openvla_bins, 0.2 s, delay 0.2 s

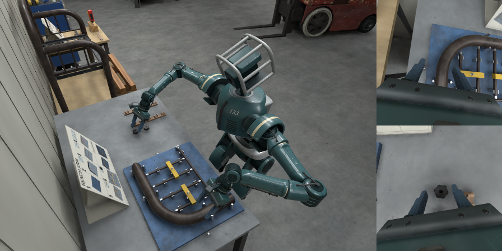R -326 13 1570, -40 88 25, -70 -47 53, 60. L 64 340 1043, -50 77 40, -40 -62 68, 68. Base. Camera 1100, -1 -75 -67

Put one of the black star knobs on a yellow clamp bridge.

125 138 136 128 128 128 139 128 128 128 128 128 128 156 128 128 128
